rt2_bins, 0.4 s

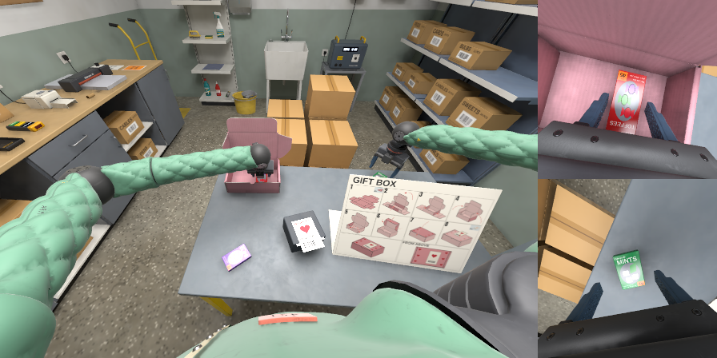R 613 -684 58, 0 0 -100, -91 -41 0, 90. L 734 -128 46, 41 -10 -91, -24 -97 0, 63. Base. Head -13 47. Camera 140 -25 673, 66 -15 -74, -23 -97 0

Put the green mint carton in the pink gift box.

0 128 128 128 128 128 128 47 121 130 175 128 128 128 108 128 128 128 128 128
